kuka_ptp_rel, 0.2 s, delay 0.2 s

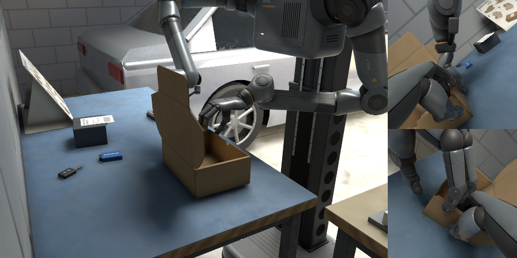R joints 85 47 -122 109 70 -8 7, 457 -29 837, -1 -4 -100, 14 99 -4, 7, tips 16 40 123, 25 63 124, 6 64 121, -14 64 120. L joints -21 17 -56 114 -61 -46 65, 385 -21 884, 45 -9 -89, -87 17 -45, 45, tips 17 -16 123, 26 -77 125, 6 -78 124, -15 -78 121. Torso joints 727. Base. Camera 975 832 1306, -49 -79 -38, -85 53 -1

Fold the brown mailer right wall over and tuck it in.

R: PTP_REL {A1 0.96, A2 -0.52, A3 -0.96, A4 -0.11, A5 1.19, A6 0.86, A7 -0.21}
R: GRIP(0.0)
R: SET_thumb({thumb_x 0.9, thumb_y 1.9, thumb_z -0.8})
R: SET_index({index_x -0.1, index_y -1.4, index_z 0.2})
R: SET_ring({ring_x 0.1, ring_y -1.8, ring_z 0.1})
L: GRIP(42.9)
